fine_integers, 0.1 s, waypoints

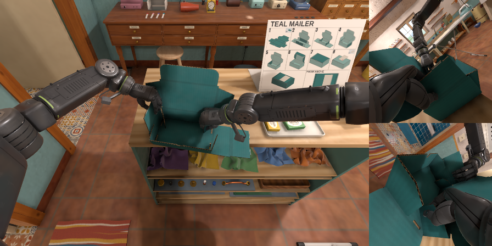R 541 -86 860, 36 -2 -93, 14 99 3, 0, tips 18 39 102, 17 47 106, 4 40 104, -10 36 99, -21 38 91. L 563 102 923, -5 -33 -94, 15 93 -34, 0, tips 13 -28 103, 17 -37 103, 4 -38 103, -12 -38 102, -23 -41 92. Base. Head 0 50. Camera 129 1 1376, 64 0 -77, 0 -100 0
54102,-8611,85957,2083,27641,50,0,1838,3863,10228,1681,4750,10550,431,4020,10360,-985,3593,9893,-2112,3845,9104,56263,10223,92276,-2469,-30591,5328,0,1312,-2764,10269,1713,-3677,10253,354,-3771,10316,-1199,-3831,10210,-2292,-4072,9160,0,0,0,-14,8725

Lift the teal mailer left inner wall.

54006,-8665,85144,2055,27718,6,0,2057,7469,7290,1572,2104,9039,412,3044,9749,-969,3650,9910,-2283,3883,9131,56262,9775,91610,-2390,-30587,5384,71,1919,-6559,7841,1508,-1932,9000,477,-2834,9679,-930,-3249,9901,-2234,-3881,9082,11,-6,-3,-55,8714
